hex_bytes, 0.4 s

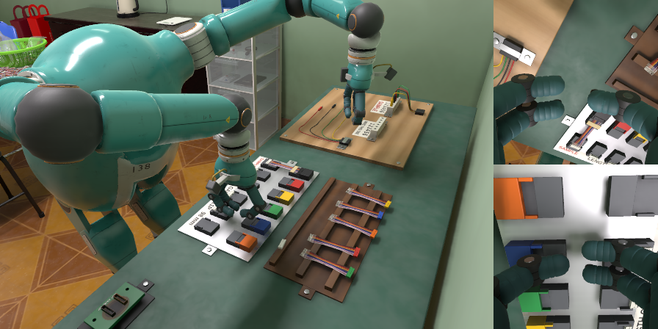R -39 506 599, 0 100 -1, -86 0 51, 10, tips 0 -14 129, 12 13 130, -12 13 131. L 248 403 820, 0 100 -1, -8 -1 -100, 18, tips 0 18 129, 12 -17 131, -12 -17 131. Base. Camera 532, -2 54 84, 100 4 0

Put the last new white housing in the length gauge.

8CC3E28317ED7FD770EC1800800800800800800800800800800800800800800800DBE800800800800800800800800800800800800
